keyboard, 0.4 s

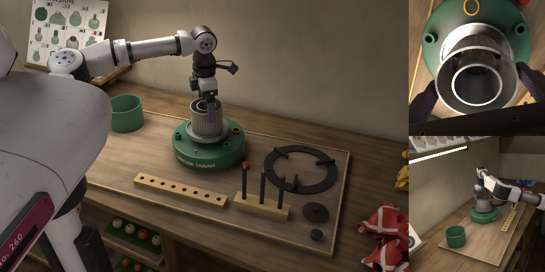R -26 602 955, -1 100 0, 24 0 -97, 110. Base. Camera 779, -3 60 80, 100 5 0

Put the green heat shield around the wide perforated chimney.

> r22
